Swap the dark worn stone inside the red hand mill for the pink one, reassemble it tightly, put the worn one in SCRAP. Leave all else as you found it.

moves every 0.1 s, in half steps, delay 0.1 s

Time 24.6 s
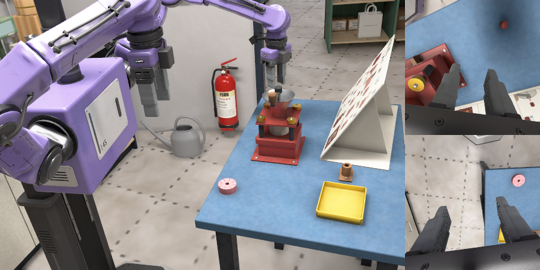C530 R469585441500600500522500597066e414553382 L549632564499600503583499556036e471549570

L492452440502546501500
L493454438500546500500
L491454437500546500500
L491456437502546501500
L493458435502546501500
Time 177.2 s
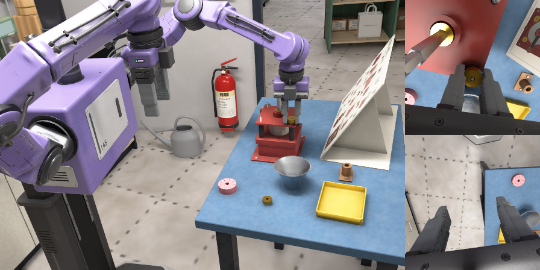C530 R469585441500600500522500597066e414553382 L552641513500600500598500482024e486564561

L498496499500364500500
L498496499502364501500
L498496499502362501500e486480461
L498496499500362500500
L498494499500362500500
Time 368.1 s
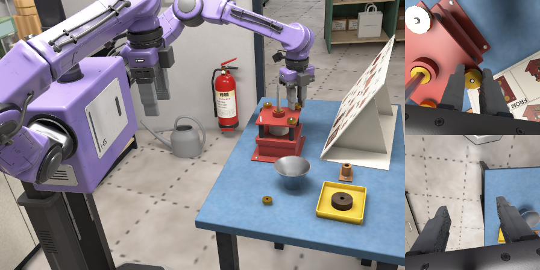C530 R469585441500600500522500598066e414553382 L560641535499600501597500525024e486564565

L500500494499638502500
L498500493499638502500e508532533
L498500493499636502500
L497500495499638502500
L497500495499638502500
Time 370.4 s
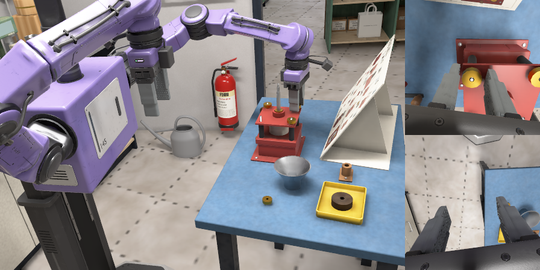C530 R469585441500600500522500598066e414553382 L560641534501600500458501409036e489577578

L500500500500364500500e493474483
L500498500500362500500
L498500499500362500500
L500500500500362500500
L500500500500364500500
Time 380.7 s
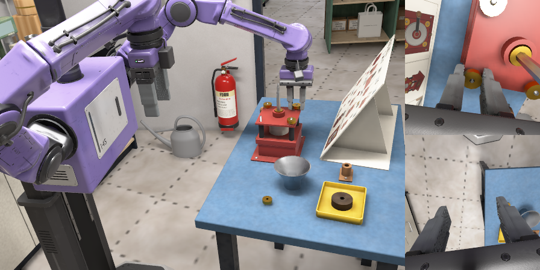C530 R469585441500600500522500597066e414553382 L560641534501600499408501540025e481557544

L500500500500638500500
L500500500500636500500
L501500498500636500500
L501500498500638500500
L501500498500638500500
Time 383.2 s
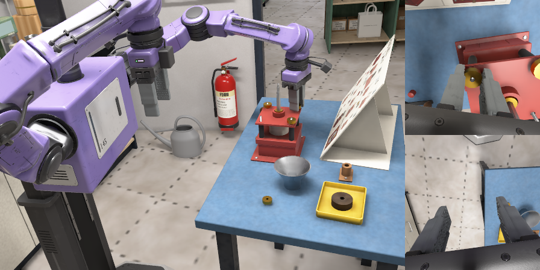C530 R469585441500600500522500597066e414553382 L560641534501600500434501425024e489579579

hold
hold
L497498497500454500512
L497498497499408502500
L498498499500372500500
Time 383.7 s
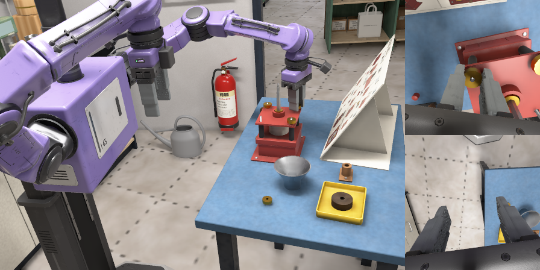C530 R469585441500600500522500597066e414553382 L560641534501600500435501424029e489579579

L499500502500364500500e496474483
L500502500500362500500
L499502502500362500500
L500500500500362500500
L500498500500364500500e494474476
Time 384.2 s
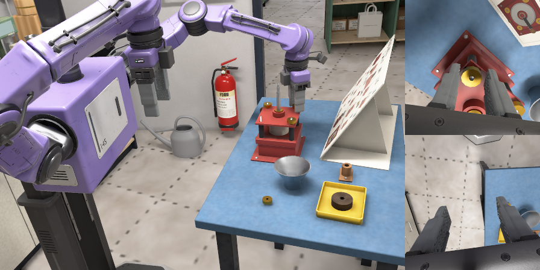C530 R469585441500600500522500597066e414553382 L560642534500600500528500404036e488572575

L500498500500364500500
L500500500500364500500
L499500502500362500500
L498500499500362500500
L498498499500362500500e495478469
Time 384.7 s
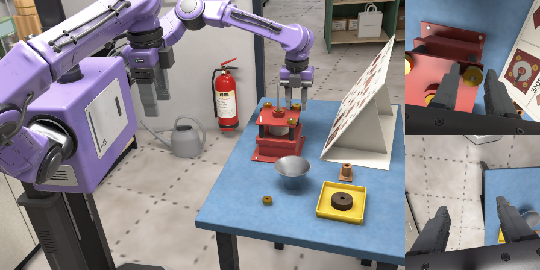C530 R469585441500600500522500597066e414553382 L560641534500600501597500475036e486566569

L500498500500364500500
L500500500500364500500
L500500500500364500500
L500500500500362500500
L500500500500362500500
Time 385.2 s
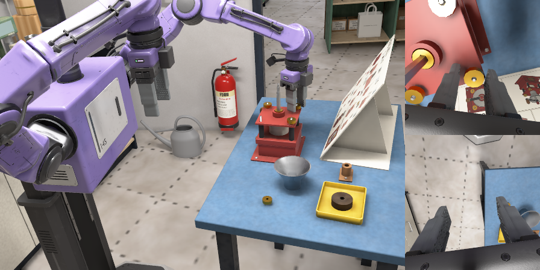C530 R469585441500600500522500597066e414553382 L560641534500600500571500570036e485561561

L500500500500364500500
L500500500500364500500
L500500500500364500500
L500500500500362500500
L498500499500362500500e493494465
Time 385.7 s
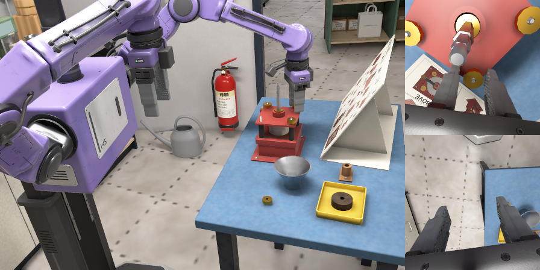C530 R469585441500600500522500597066e414553382 L560641534500600500476500597036e483558552

L498500499500364500500
L500500500500364500500
L500500500500372500500
L500500500500408500500
hold
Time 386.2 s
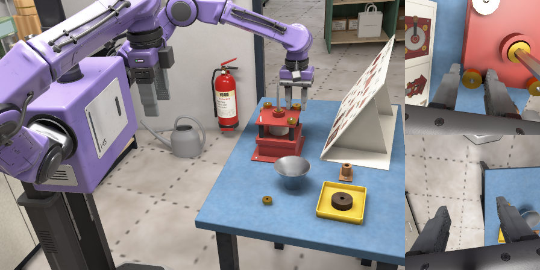C530 R469585441500600500522500597066e414553382 L560641534500600500405500530036e482557543

hold
hold
hold
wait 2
L502500501
hold
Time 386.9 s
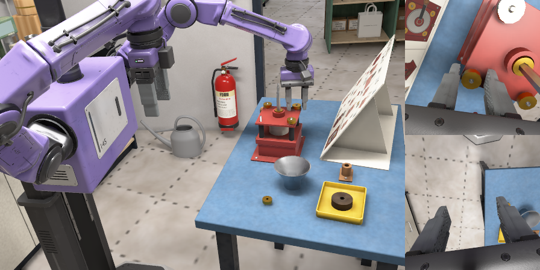C530 R469585441500600500522500597066e414553382 L560641534500600500400500510036e481557542

hold
hold
hold
L497500500500544500464
L497500500500590500500
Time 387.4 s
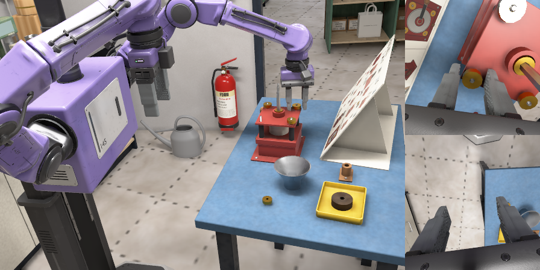C530 R469585441500600500522500597066e414553382 L560641534500600500401500511036e482558542

L500500500500626500500
L500500500500636500500
L500500500500638500500
L500500500500638500500
L501500498499638502500
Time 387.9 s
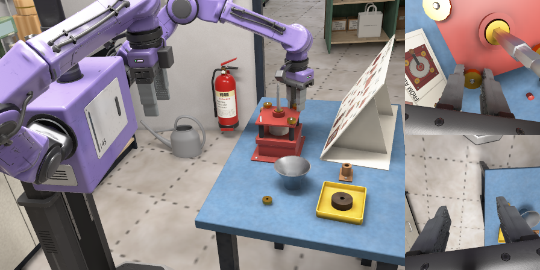C530 R469585441500600500522500598066e414553382 L560642534500600500449500586026e483558548

L501500498499638502500
L501500498499638502500
L503500497498636499500e509516548
L503500497497636500500
L501500496497636500500
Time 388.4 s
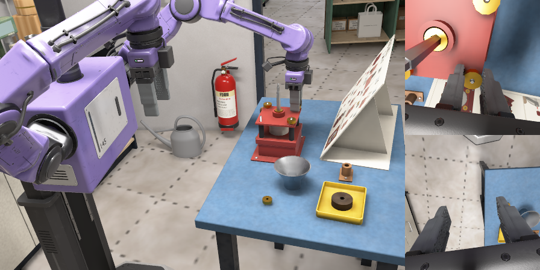C530 R469585441500600500522500598066e414553382 L560642535499600501548500588026e484560557

L501500496497638500500
L501500496499638502500
L500498494499638502500
L500498494499638502500
L500498494499638502500e508530536
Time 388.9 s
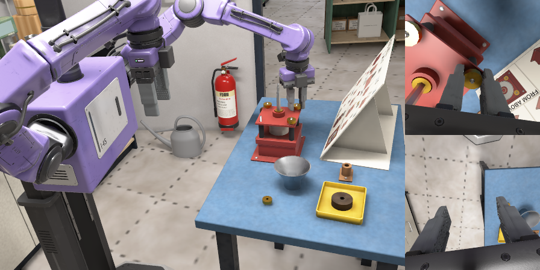C530 R469585441500600500522500598066e414553382 L560642535500600501600500504026e486564566

L498498493499636502500
L498498493499636502500
L497498495499638502500
L497498495499638502500
L497498495499638502500
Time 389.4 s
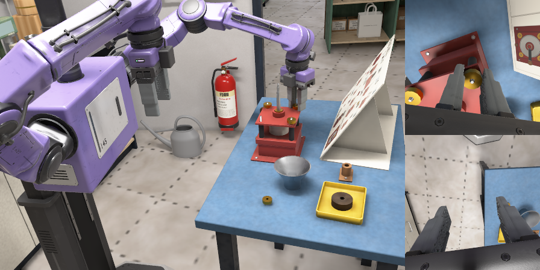C530 R469585441500600500522500597066e414553382 L561642535501600501555501416026e487570573

L495498496499638502500e506534524
L495498496499638502500
L495498496500638500500
L494498498500630500500
L496498499500592500500
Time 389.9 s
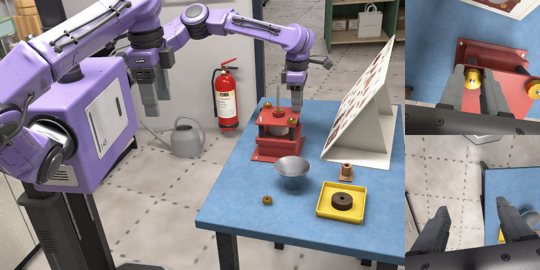C530 R469585441500600500522500597066e414553382 L561642534501600500456501410026e489577577

hold
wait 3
L497498500500500500500
hold
hold
hold
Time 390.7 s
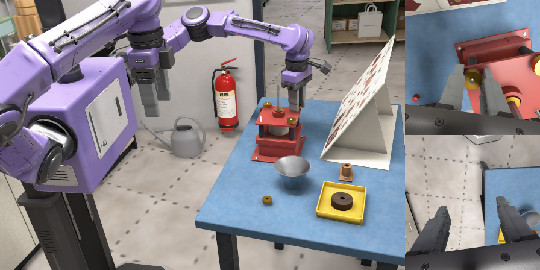C530 R469585441500600500522500597066e414553382 L560642534501600500431501428026e489579579

L497498500500452500511
L497498500500406500500
L496498502500370500500
L494498500499362502500
L496498499499360502500e496472480
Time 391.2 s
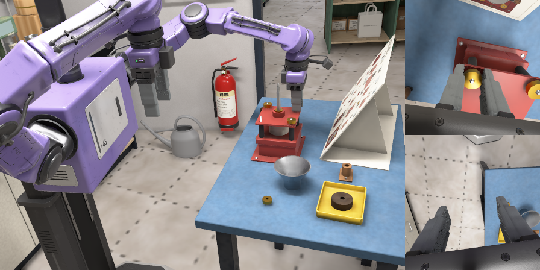C530 R469585441500600500522500597066e414553382 L561642534501600500476500403026e488576577

L494498498499360502500
L498498499502360501500
L500502500502362501500
L500500500500362500500
L500500500500364500500e493476475
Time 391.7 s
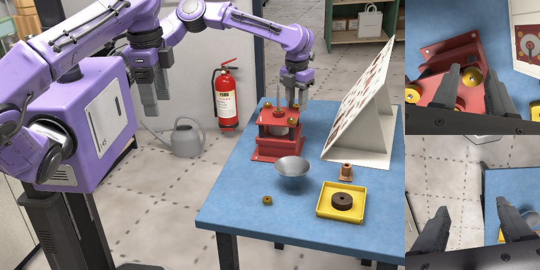C530 R469585441500600500522500598066e414553382 L560642534500600501572501431037e487569572

L499498502500364500500
L499500502500364500500
L500500500500362500500
L500500497500362500500
L500500500500362500500
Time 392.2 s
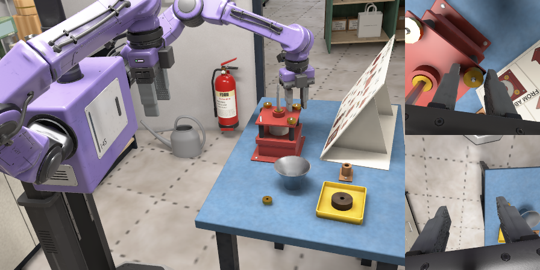C530 R469585441500600500522500597066e414553382 L560642534500600500596500526037e486564565

L500498500500364500500
L500500500500364500500e493486465
L500500500499364502500
L500500500500364500500
L500500500500364500500
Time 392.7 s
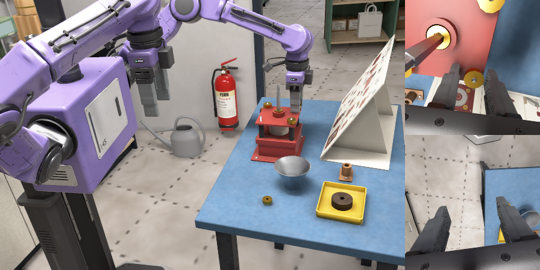C530 R469585441500600500522500597066e414553382 L560642534500600500527500596037e484560557

L498500499500362500500
L498500499500362500500
L499500502500362500500
L500500500500364500500
L500500500500364500500
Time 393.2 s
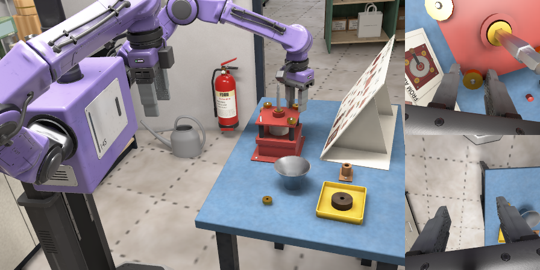C530 R469585441500600500522500597066e414553382 L560642534500600500431500572037e482558547

L500498500500372500500
L500498500500408500500
hold
hold
hold
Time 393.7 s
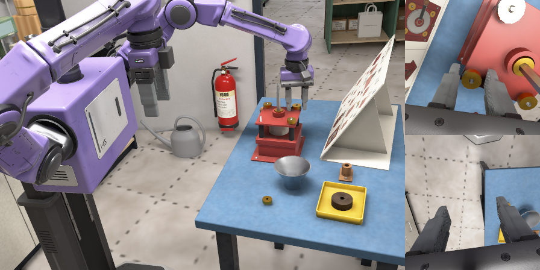C530 R469585441500600500522500597066e414553382 L560642534500600500400500510037e481558540

hold
L500500500500542500464
L500500500500584500500
L500500500500616500500
L499500502500624500500
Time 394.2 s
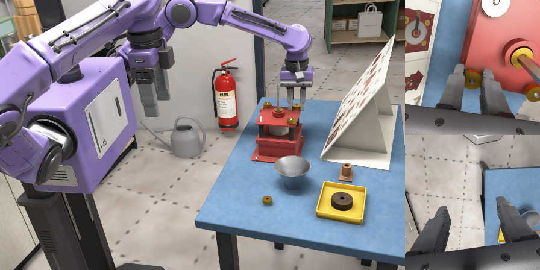C530 R469585441500600500522500597066e414553382 L560642534500600500407500538026e481558542

L500500500500626500500
L500500500499626502500
L502500501499626502500e509508548
L503500500499624502500
L501500498500624500500
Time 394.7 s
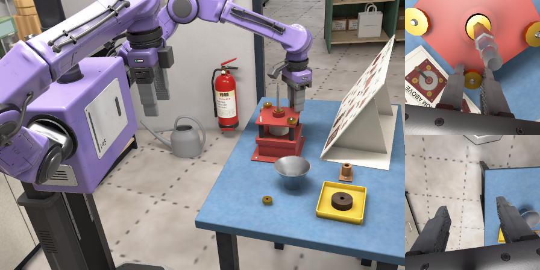C530 R469585441500600500522500598066e414553382 L560642534499600500476500597026e483558550

L503500497498624499500
L503500497498626499500
L503500497498626499500
L501500496498626499500
L501500496500626500500
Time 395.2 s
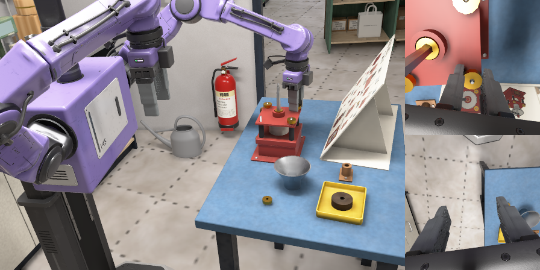C530 R469585441500600500522500598066e414553382 L560642535499600501565500576026e484560559

L501500496499626502500e508524539
L501500493499622502500
L500500494499602502500
L500500494497582500500
L498500493499566502500
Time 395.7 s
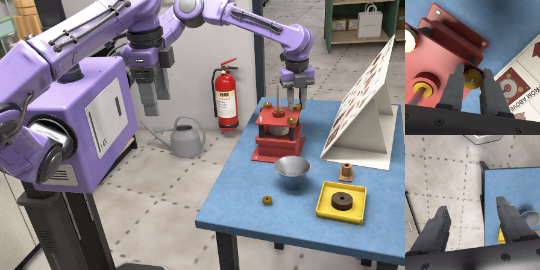C530 R469585441500600500522500598066e414553382 L560642535500600501600500499026e486565566

L498500493499562502500
L498500493499560502500
L498498493499560502500
L498498493499560502500
L497498495499560502500
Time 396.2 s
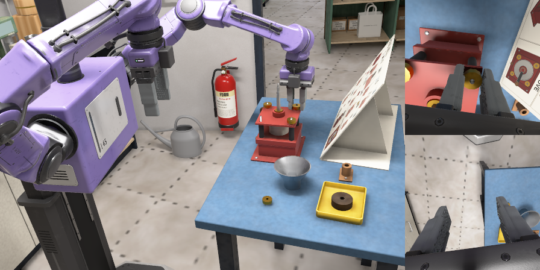C530 R469585441500600500522500597066e414553382 L560642535500600501589500454026e487567569

L495498493499560502500
L495498493499560502500e504516517
L495498493499560502500
L495498493499560502500
L494498495500560500500
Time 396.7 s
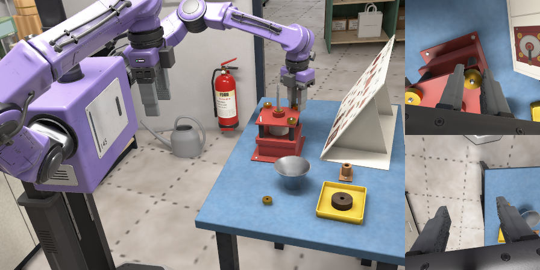C530 R470585441500600500522500597066e414553382 L561642535501600501560500420026e487570572

L494498495500560500500
L494498495500560500500
L494498495500560503500
L495498496500560503500
L495498496500560503500
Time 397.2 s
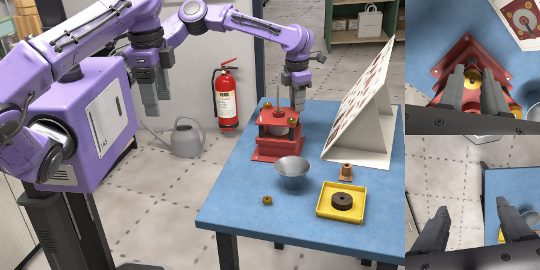C530 R470585441500600500522500597066e414553382 L561642534501600500519500402026e488572575

L494498498500560500500
L494498498500558500500
L498498499500488500500
hold
hold
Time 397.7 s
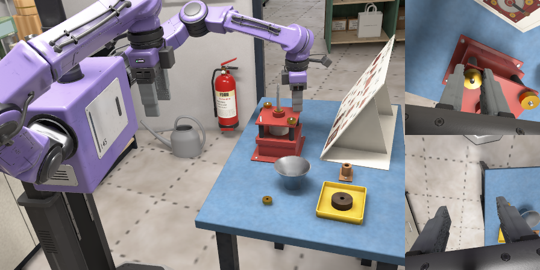C530 R469585441500600500522500597066e414553382 L561642534501600500494500400026e488574576

hold
hold
L500498500500526500500
L500498500500546500500
L500498500500546500500
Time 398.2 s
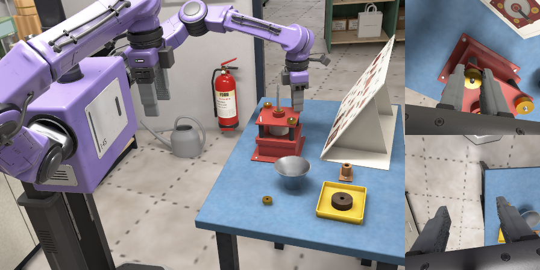C530 R469585441500600500522500598066e414553382 L561642534501600500496500400025e488573575

L500498500500528500500
hold
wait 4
L499498502
hold
hold
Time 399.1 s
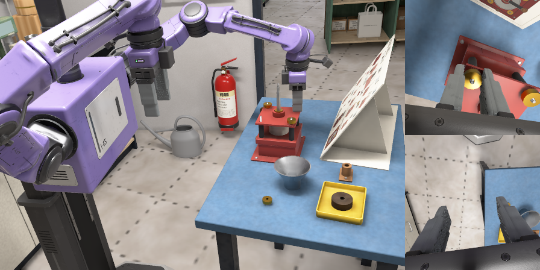C530 R469585441500600500522500597066e414553382 L561642534501600500481500402025e488574576

L499498502500476500511
L499498502500448500500
L499498502500426500500e497488492
L498498499500424500500
L500500500500446500500
hold
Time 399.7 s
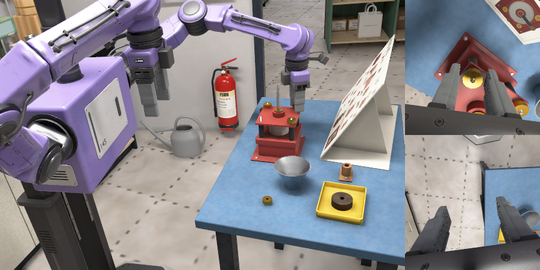C530 R469585441500600500522500597066e414553382 L560642534501600500517500401036e488573575

L500500500500492500500
hold
hold
L498476499
L498452499
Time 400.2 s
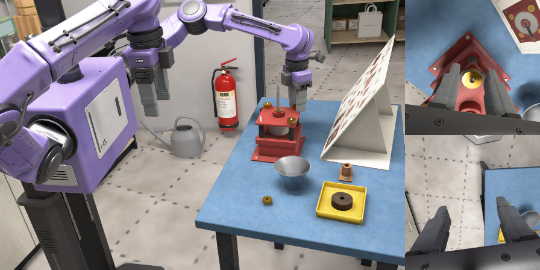C530 R469585441500600500522500597066e414553382 L561642534501600500529500404036e488572574

L498418496500490500500
L495398490500478500500
L490380478500466500500
L482378463500458500500
L470394437500454500500
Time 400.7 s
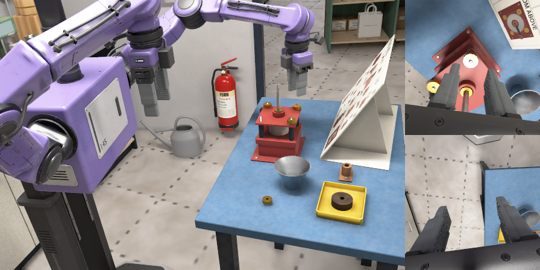C530 R469585441500600500522500597066e414553382 L560625533501600500539500408036e485565571

L459418414502454501500e482458447
L449456394500454503500
L445488383499454502500
L444522382499452502500
L445542383500452500500
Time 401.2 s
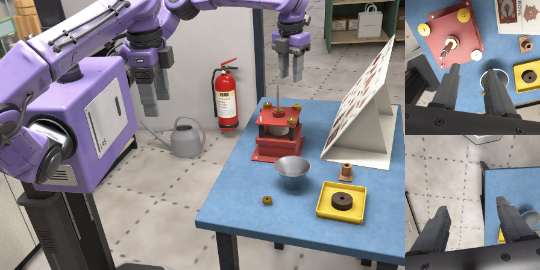C530 R469585441500600500522500597066e414553382 L551609514500600501568500426036e481556560

L446558389500454500500
L447568393500454500500
L451578398499454502500
L452586403499454502500
L455592408498454499500
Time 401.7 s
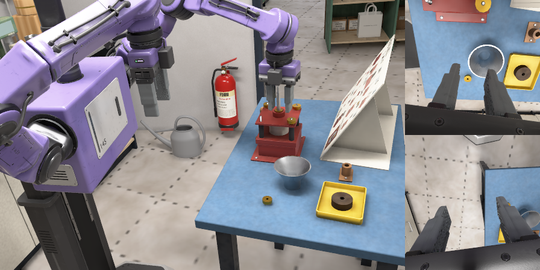C530 R469585441500600500522500597066e414553382 L540621490500600501589501455036e479553546

L457596412498454499500
L460602418498454499500
L462608425500454500500
L467614434500454500500
L472616444498454499500
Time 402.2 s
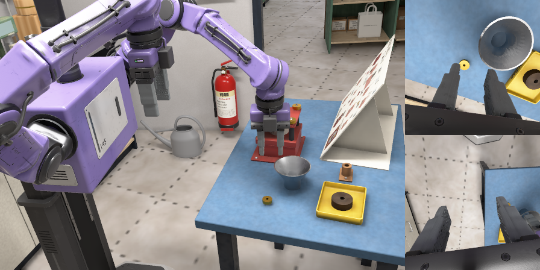C530 R469585441500600500522500597066e414553382 L530643471500600501599500488036e478558529

L480604459497460500500
L488586477498468499500
L495554490
L498526499500492500500
hold
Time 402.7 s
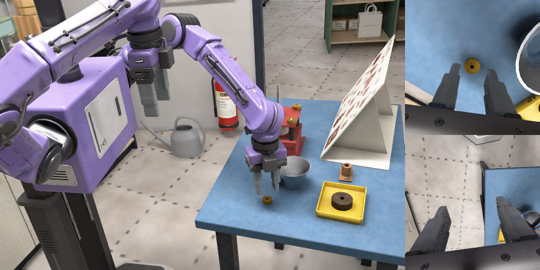C530 R469585441500600500522500597066e414553382 L526664463500600501599500516036e479568518

hold
L500498500
L500502500e505502507
L500516500e512512511
L500532500e518522513
